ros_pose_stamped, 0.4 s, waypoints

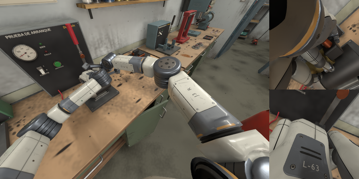R 596 115 970, -5 26 -96, 90 43 7, 34, tips 13 24 124, 20 72 125, 4 72 125, -12 72 121, -27 88 110. L 575 148 979, 24 32 -92, -79 -48 -38, 40, tips 15 -20 124, 21 -74 126, 4 -75 126, -12 -73 121, -27 -71 109. Camera 120 -17 1371, 66 -15 -74, -22 -97 0
right_pose: {position: {x: 0.5957, y: 0.1152, z: 0.9705}, orientation: {x: -0.525, y: -0.841, z: -0.097, w: 0.093}}
right_gripper: {position: 0.0336}
right_thumb: {thumb_x: 0.0128, thumb_y: 0.0237, thumb_z: 0.1241}
right_index: {index_x: 0.0204, index_y: 0.0724, index_z: 0.1251}
right_middle: {middle_x: 0.0036, middle_y: 0.0721, middle_z: 0.1250}
right_ring: {ring_x: -0.0122, ring_y: 0.0718, ring_z: 0.1209}
right_little: {little_x: -0.0273, little_y: 0.0876, little_z: 0.1097}
left_pose: {position: {x: 0.5746, y: 0.1483, z: 0.9792}, orientation: {x: -0.861, y: 0.466, z: -0.029, w: 0.203}}
left_gripper: {position: 0.0399}
left_thumb: {thumb_x: 0.0151, thumb_y: -0.0200, thumb_z: 0.1243}
left_index: {index_x: 0.0214, index_y: -0.0744, index_z: 0.1257}
left_middle: {middle_x: 0.0036, middle_y: -0.0754, middle_z: 0.1257}
left_ring: {ring_x: -0.0124, ring_y: -0.0733, ring_z: 0.1211}
left_little: {little_x: -0.0271, little_y: -0.0710, little_z: 0.1092}

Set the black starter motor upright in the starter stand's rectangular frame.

right_pose: {position: {x: 0.5967, y: 0.1163, z: 0.9737}, orientation: {x: -0.524, y: -0.840, z: -0.103, w: 0.093}}
right_gripper: {position: 0.0183}
right_thumb: {thumb_x: 0.0182, thumb_y: 0.0531, thumb_z: 0.1141}
right_index: {index_x: 0.0201, index_y: 0.0562, index_z: 0.1211}
right_middle: {middle_x: 0.0040, middle_y: 0.0646, middle_z: 0.1223}
right_ring: {ring_x: -0.0122, ring_y: 0.0694, ring_z: 0.1208}
right_little: {little_x: -0.0274, little_y: 0.0887, little_z: 0.1097}
left_pose: {position: {x: 0.5715, y: 0.1471, z: 0.9791}, orientation: {x: -0.860, y: 0.466, z: -0.027, w: 0.207}}
left_gripper: {position: 0.0252}
left_thumb: {thumb_x: 0.0126, thumb_y: -0.0502, thumb_z: 0.1151}
left_index: {index_x: 0.0209, index_y: -0.0549, index_z: 0.1207}
left_middle: {middle_x: 0.0042, middle_y: -0.0669, middle_z: 0.1233}
left_ring: {ring_x: -0.0117, ring_y: -0.0697, ring_z: 0.1204}
left_little: {little_x: -0.0272, little_y: -0.0711, little_z: 0.1092}
